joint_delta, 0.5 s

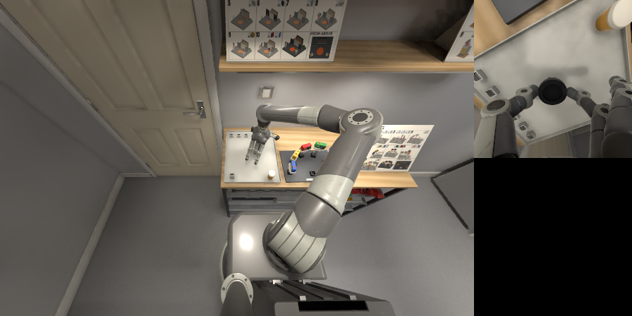R joints 44 72 65 99 129 -76 97, 614 12 93, -3 2 -100, -88 48 3, 50, tips 0 -39 176, 30 108 169, 0 35 178, -30 108 170. Torso joints 884. Base. Camera 10 155 901, 55 -1 -84, -1 -100 0

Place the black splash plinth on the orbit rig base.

R501496504501508494500485t500511497i500489505m500484496r500500500 T499 B500500500
